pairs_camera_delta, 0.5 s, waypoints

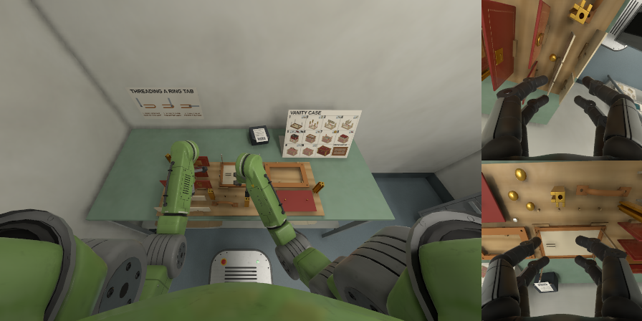R 27 96 767, 0 31 95, -100 0 0, 53, tips 18 -39 147, 18 30 147, -18 30 147, -18 -30 147. L -256 126 745, -25 61 75, 36 78 -52, 53, tips 18 39 147, 18 -29 147, -18 -29 147, -18 30 147. Base. Head 0 56. Camera 866, 0 -56 -83

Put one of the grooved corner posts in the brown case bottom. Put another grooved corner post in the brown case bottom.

R: position x=+4 y=+56 z=-5 rotation rx=+4.0 ry=+0.1 rz=+0.0 grip=-22 thumb thumb_x=+0 thumb_y=+13 thumb_z=+0 index index_x=+0 index_y=-5 index_z=+0 middle middle_x=+0 middle_y=-5 middle_z=+0 ring ring_x=+0 ring_y=+5 ring_z=+0 | L: position x=+79 y=+8 z=+30 rotation rx=-1.1 ry=+8.6 rz=+20.4 grip=-23 thumb thumb_x=+0 thumb_y=-13 thumb_z=+0 index index_x=+0 index_y=+4 index_z=+0 middle middle_x=+0 middle_y=+4 middle_z=+0 ring ring_x=+0 ring_y=-5 ring_z=+0 | base forward=+0 left=+0 turn_left=+0.0 | head pan=+0.2 tilt=+0.0
